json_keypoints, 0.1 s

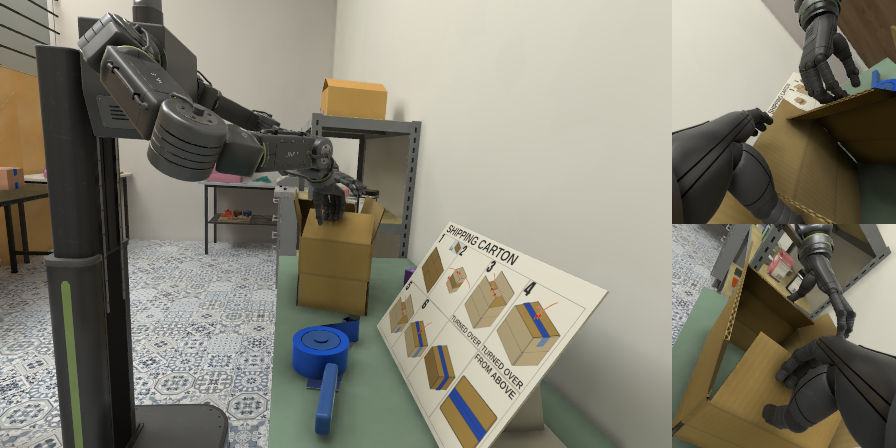R 485 -82 999, 5 9 -99, 47 88 11, 27, tips 13 18 104, 18 58 105, 3 58 105, -10 61 102, -23 62 92. L 549 54 1018, 20 -34 -92, -45 80 -39, 81, tips 10 31 88, 18 -110 90, 3 -110 91, -10 -111 88, -26 -105 71. Base. Camera 401 -973 1165, 12 97 -20, 99 -11 6
{"right": {"points": [478.1, -93.4, 1117.9, 473.4, -102.8, 996.0, 495.7, -61.3, 1001.1], "thumb": [13.1, 18.1, 104.1], "index": [17.6, 57.7, 104.6], "middle": [2.9, 58.5, 104.6], "ring": [-10.2, 61.2, 101.9], "little": [-23.1, 62.3, 92.0]}, "left": {"points": [524.4, 94.4, 1128.3, 525.9, 94.0, 998.2, 571.4, 13.5, 1037.8], "thumb": [10.4, 31.4, 88.1], "index": [18.0, -109.7, 89.8], "middle": [3.2, -110.4, 91.0], "ring": [-10.4, -110.8, 87.9], "little": [-25.6, -104.6, 70.6]}, "base": [0.0, 0.0, 0.000]}

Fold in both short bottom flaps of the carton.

{"right": {"points": [483.1, -69.4, 1096.0, 471.6, -93.1, 976.1, 493.6, -46.5, 975.9], "thumb": [13.1, 18.2, 104.1], "index": [17.9, 60.9, 105.1], "middle": [3.9, 63.9, 105.3]}, "left": {"points": [529.0, 67.8, 1104.0, 525.1, 77.3, 974.3, 557.4, -12.6, 1005.8], "thumb": [17.4, 31.4, 89.1], "index": [18.0, -110.0, 90.7], "middle": [3.2, -110.6, 91.0], "ring": [-10.4, -110.0, 88.8], "little": [-25.3, -104.9, 70.3]}, "base": [0.0, -0.2, 0.000]}
